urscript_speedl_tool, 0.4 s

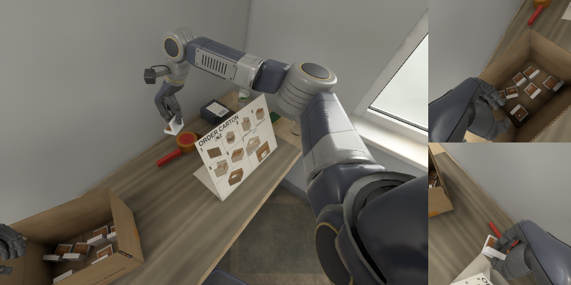R -124 427 449, 28 92 -27, -83 37 42, 11, tips 15 33 124, 21 58 126, 4 60 125, -13 56 121, -28 56 110. L -462 509 73, 21 92 -33, 25 -37 -89, 25, tips 15 -27 124, 21 -66 125, 4 -66 125, -13 -67 121, -28 -69 109. Base. Head -20 50. Camera 798, 0 77 64, 100 0 0

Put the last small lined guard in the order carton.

speedl(in_tool([0.000, 0.000, 0.000, 0.00, 0.00, 0.00]), a=5) # right
rq_move(254) # right
set_thumb([0.000, 0.000, 0.000]) # right
set_index([0.000, 0.000, 0.000]) # right
set_middle([0.000, 0.000, 0.000]) # right
set_ring([0.000, 0.000, 0.000]) # right
set_little([0.000, 0.000, 0.000]) # right
speedl(in_tool([0.000, 0.000, 0.000, 0.00, 0.00, 0.00]), a=5) # left
rq_move(190) # left
set_thumb([0.000, 0.000, 0.000]) # left
set_index([0.000, 0.000, 0.000]) # left
set_middle([0.000, 0.000, 0.000]) # left
set_ring([0.000, 0.000, 0.000]) # left
set_little([0.000, 0.000, 0.000]) # left
set_base([-0.134, 0.186, 0.039])
set_head([0.00, 0.00])
